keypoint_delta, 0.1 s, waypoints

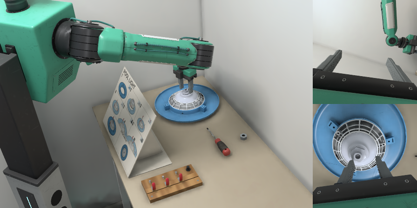R 27 1093 1650, 1 100 0, 66 -1 -75, 52. L -298 796 1610, 95 -27 14, 27 96 2, 110. Base. Camera 1202, -6 58 81, 99 10 0

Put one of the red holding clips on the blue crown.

R507498436499500501499501501 L500500499500500499500499499 B500500500
